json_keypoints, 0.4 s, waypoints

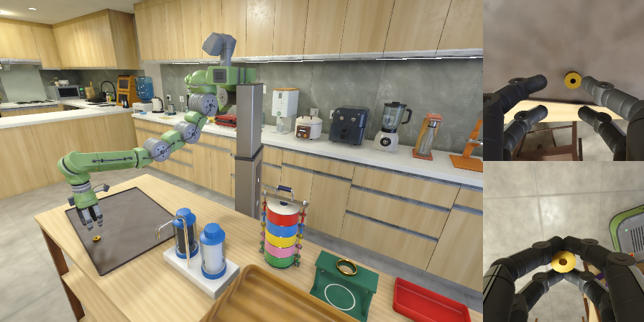R 555 -536 335, 0 0 -100, -94 34 0, 0, tips 19 -6 146, 18 7 146, -18 6 146, -18 -7 146. L 338 718 84, 0 -1 -100, -92 38 0, 34, tips 18 25 146, 18 -25 146, -18 -25 146, -18 25 146. Base. Camera -437 1249 642, 27 -89 -37, -96 -29 1
{"right": {"points": [555.0, -536.1, 455.4, 564.1, -539.8, 335.4, 545.3, -533.1, 335.4], "thumb": [18.7, -6.5, 146.1], "index": [18.4, 6.5, 146.1], "middle": [-18.4, 6.3, 146.1], "ring": [-18.4, -6.7, 146.0]}, "left": {"points": [338.4, 718.9, 204.1, 313.1, 727.9, 84.1, 362.6, 707.5, 84.1], "thumb": [18.2, 24.8, 146.3], "index": [18.4, -24.8, 146.4], "middle": [-18.4, -24.9, 146.4], "ring": [-18.4, 24.5, 146.3]}, "base": [0.0, 0.0, 0.000]}

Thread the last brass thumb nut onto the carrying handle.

{"right": {"points": [555.1, -536.1, 455.6, 564.2, -539.9, 335.6, 545.4, -533.2, 335.6], "thumb": [18.8, -2.4, 144.1], "index": [18.4, -0.2, 143.4], "middle": [-18.4, -0.8, 143.1], "ring": [-18.4, 0.7, 143.0]}, "left": {"points": [325.6, 728.8, 185.3, 300.5, 736.9, 65.1, 351.8, 720.2, 65.4], "thumb": [18.6, 24.6, 146.4], "index": [18.4, -25.1, 146.5], "middle": [-18.4, -25.2, 146.5], "ring": [-18.4, 24.8, 146.3]}, "base": [-0.1, 0.0, 0.000]}
